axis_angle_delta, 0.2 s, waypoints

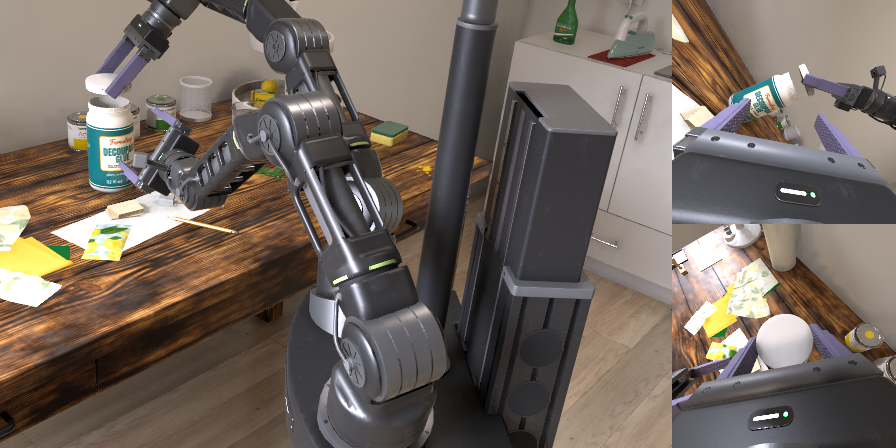R 543 -592 982, 61 23 -76, 38 -92 2, 86. L 455 -457 916, 49 -87 -4, -50 -32 81, 110. Camera 242 1027 1507, -10 -89 -45, -99 7 9

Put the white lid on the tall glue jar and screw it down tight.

right position: 0.0 0.0 0.0; gripper: 7.0
left position: 1.1 -1.4 -1.3; rotation: 0.51 -0.86 0.00 18.1
